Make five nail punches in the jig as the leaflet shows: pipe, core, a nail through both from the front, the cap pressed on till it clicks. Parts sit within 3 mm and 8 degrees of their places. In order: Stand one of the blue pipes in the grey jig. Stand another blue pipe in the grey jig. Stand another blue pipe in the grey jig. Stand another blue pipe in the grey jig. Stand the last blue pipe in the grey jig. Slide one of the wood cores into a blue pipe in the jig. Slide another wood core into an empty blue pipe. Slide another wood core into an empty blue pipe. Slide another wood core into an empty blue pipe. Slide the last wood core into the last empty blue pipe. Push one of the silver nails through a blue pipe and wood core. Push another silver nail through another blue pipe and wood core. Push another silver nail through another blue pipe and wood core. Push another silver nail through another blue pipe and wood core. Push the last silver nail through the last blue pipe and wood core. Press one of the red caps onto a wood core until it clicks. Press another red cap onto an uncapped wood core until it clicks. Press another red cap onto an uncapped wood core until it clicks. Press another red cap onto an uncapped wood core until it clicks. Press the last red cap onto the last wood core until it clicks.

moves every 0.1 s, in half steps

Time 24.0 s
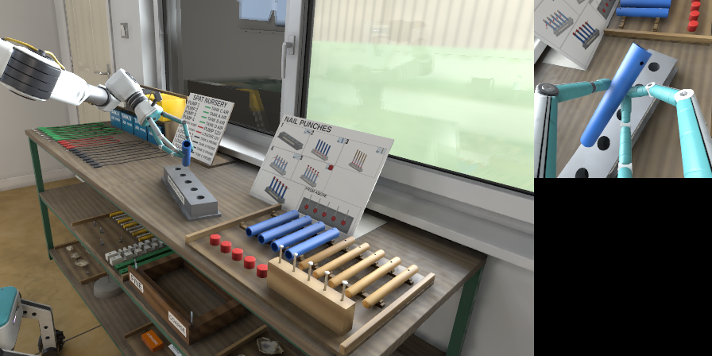C519 R437580549571566474433550445016t500476699i505508695m496508695e367516479

R478480565462466491500t500537486i491474492m509473491
R476480566462468491500
R476480566462470491500
R476480566462470491500t500538485i492475492m507473491
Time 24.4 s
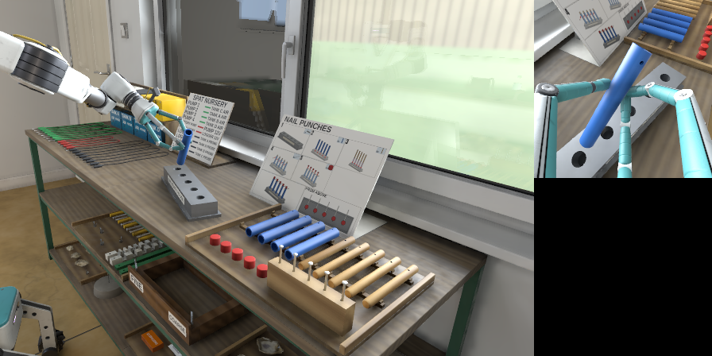C519 R435576560579556475447539424016t500475699i505507695m495507695e366514489

R478480565459472490500
R478480565459472490500t500537486i494475492m507474492
R478482565457474490500
R478484565457474490500
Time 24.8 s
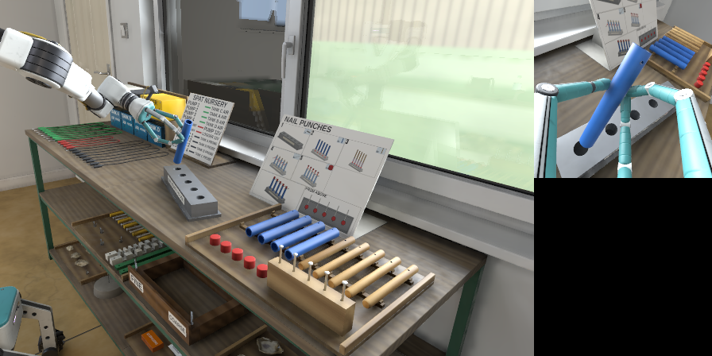C519 R432573570585546475462522410016t500475699i505507695m495507695e364512500

R479488563458476492500
R480494558462480491500
R485504546469484493500
R487514533477490494500
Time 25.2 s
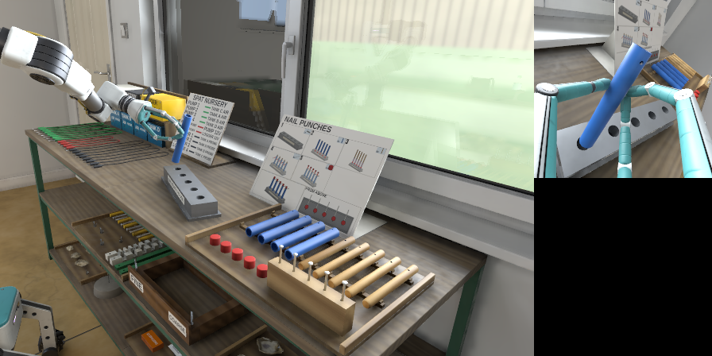C519 R430572579590537476473503404016t500475699i505507695m495507695e360512511

R491512517489494497500
R494508508
hold
hold
hold
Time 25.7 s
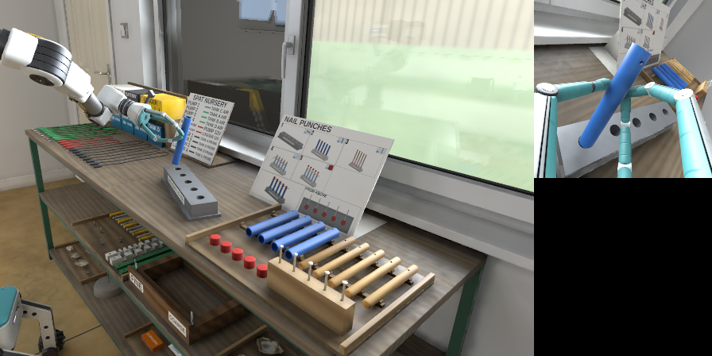C519 R429574581591535477475501403016t500475699i505507695m495507695e358513514

R498500501500490500500
R500502500500482500500
R503506497502474499500
R503508497502472499500e532484453
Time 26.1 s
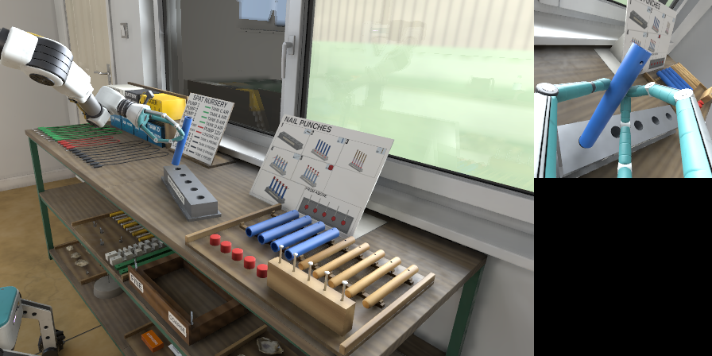C519 R430574581592535482480501402016t500475699i505507695m495507695e360512509

R503508497502472499500
R502506499502476499500
R500508500500482500500
R498510501t500538485i494475493m506475493
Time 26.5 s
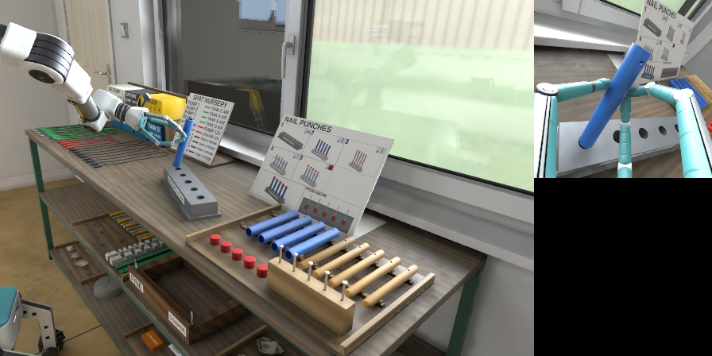C519 R431576582594535497496502400016t500475699i505507695m495507695e365510502

R496510501500496500500
R499508502
R501506502
R504504501
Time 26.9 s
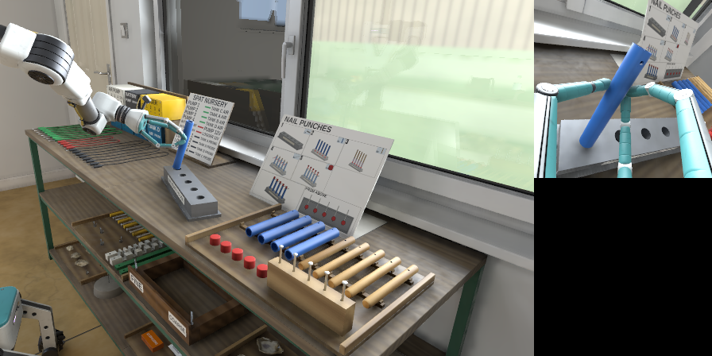C519 R431578582594535499498502400016t500475699i505507696m495507696e364510502

R504502501499500498500
R502500501500500494500t500537486i495476493m505475493
R492502500500500487500
R477506501499500477500
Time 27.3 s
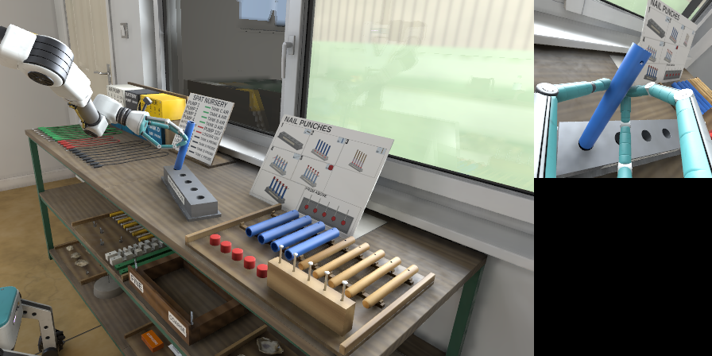C519 R432579582595533499498502400016t500475699i505507696m495507696e364511503

R465514500499500469500m505476493
R457520503499500463500i495477493e451564530
R454530501499500463500t500536486e439580527
R457536503500500466500e432586523
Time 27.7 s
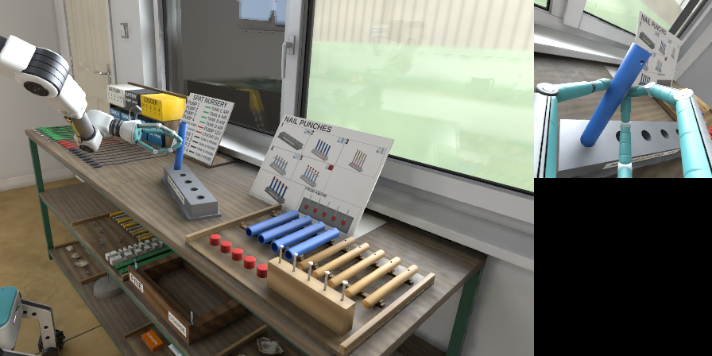C519 R427581582599515499498502400016t500475699i505507696m495507696e357520507

R469538501499500475500e440574516
R482534501e453554510
R492526500t500537485i495476493m505475493
R496518499
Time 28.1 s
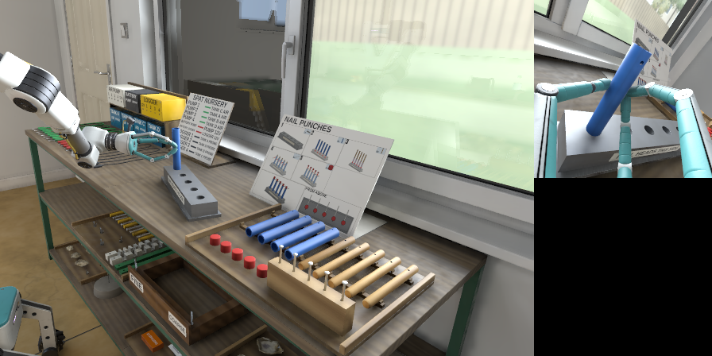C519 R423586582600504498498501400016t500475699i505507696m495507696e349530509

hold
R498504501t500538485i494475493m506475493
R498500501
Rt500539484m506474492
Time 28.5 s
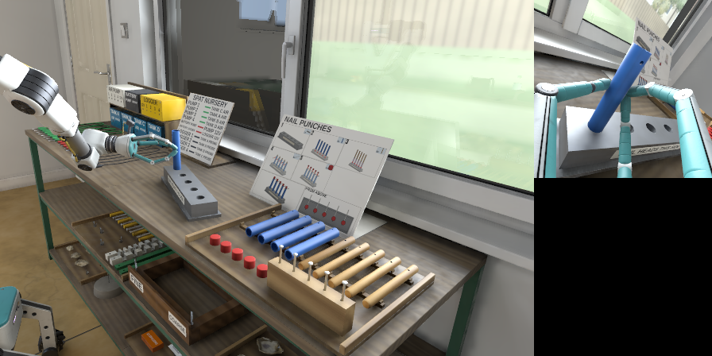C519 R423587582600504498498501400016t500475699i505507696m495507696e348531509

hold
hold
Rt500520494i495491497m505491497
Rt500500501i500500501m500500501
Rt500499500i501500500m499500500
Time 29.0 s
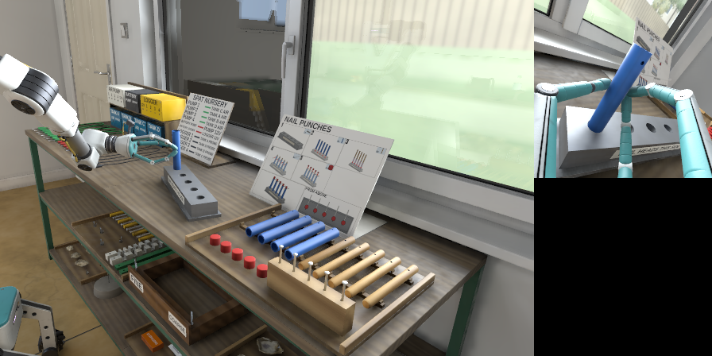C519 R423587582600504499498501400019t500474699i506509697m495509697e348531509

Rt500498500i502500500m498500500
Rt500499499i502500499m498500499
Rt500498500i503500500m497500500
Rt500491500i516506502m484506502
Rt500489501i518507503m481507503
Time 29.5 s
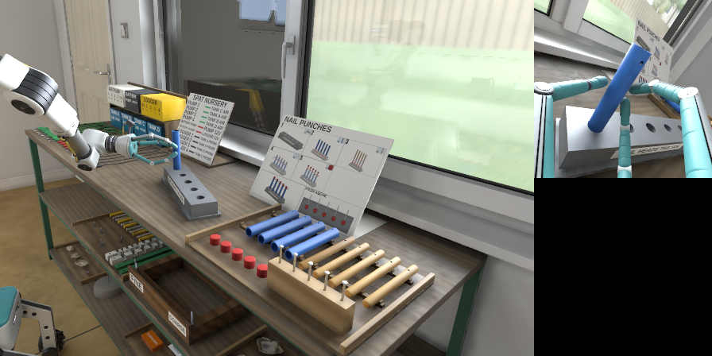C519 R423587582600504498498501400036t500466699i516512697m485512697e348531509

Rt500493500i516506502m484506502
Rt500500501i508503501m492503501
Rt500504500m496501501
Rt500504500
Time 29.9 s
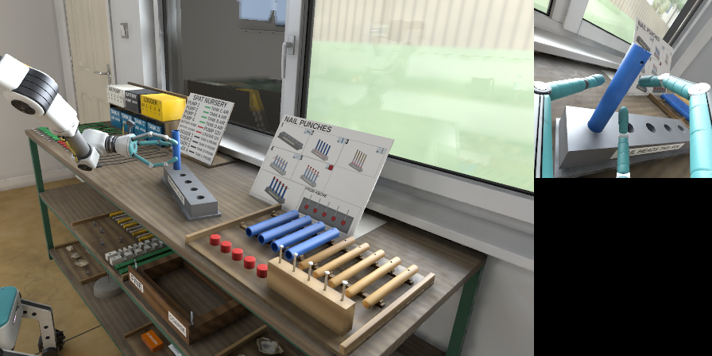C519 R423587582600504498498501400054t500464700i527516699m472516699e348531509

R484496501t500504500i501500501
R461492503t500502500
R440472504
R432442504
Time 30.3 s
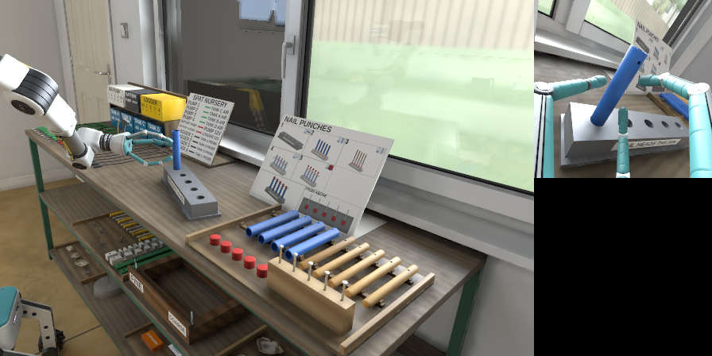C519 R417585582600505499499502400053t500467700i528516700m472516700e348531509

R442406503
R465380502
R484362503
R494356500
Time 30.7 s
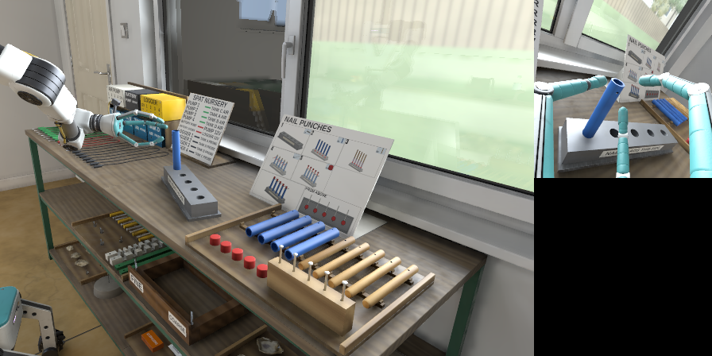C519 R412567583600505499499502400053t500467700i528516700m472516700e356524505

R496356501
R498362501e544430487
R498380501e537436491
R496402501
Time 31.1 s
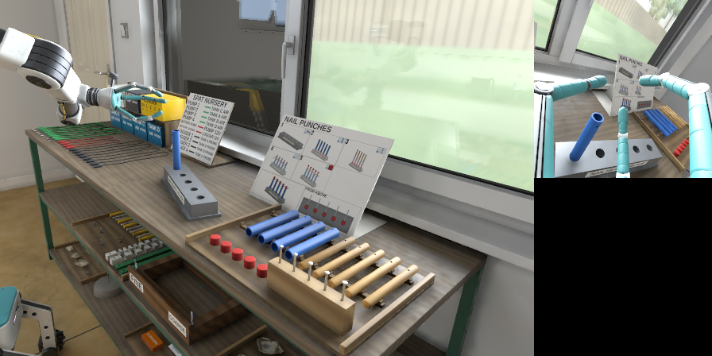C519 R412546582600505499499501400053t500467700i528516700m472516700e363513502

R496432501
hold
hold
hold
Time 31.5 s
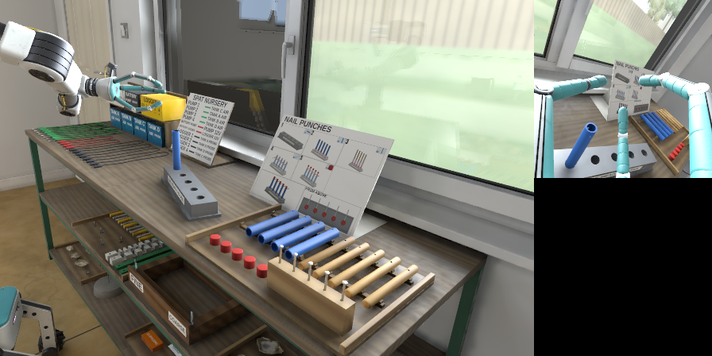C519 R411539582600504499499501400053t500467700i528516700m472516700e365509501

hold
hold
B501498501
B503493503
B507484506
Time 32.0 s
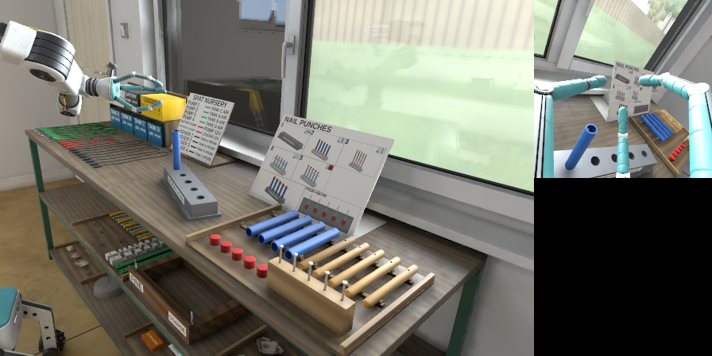C519 R412539583600504499499501400053t500467700i528516700m472516700e366509501

R501498496 B511474509
B514466512
B518459515
B521453517
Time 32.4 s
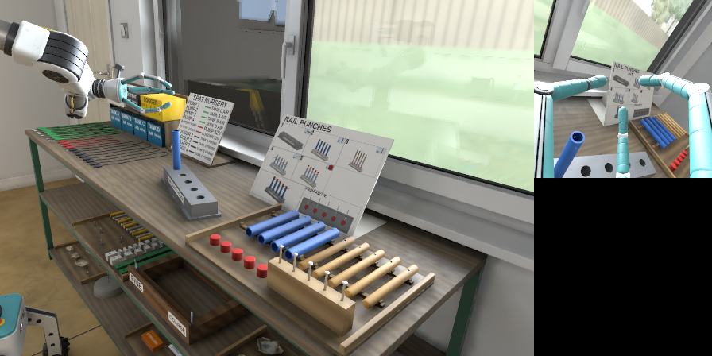C519 R422539577600504503503501400053t500467700i528516700m472516700e378509494

B523447519
B525443521
B527440523
B528438523
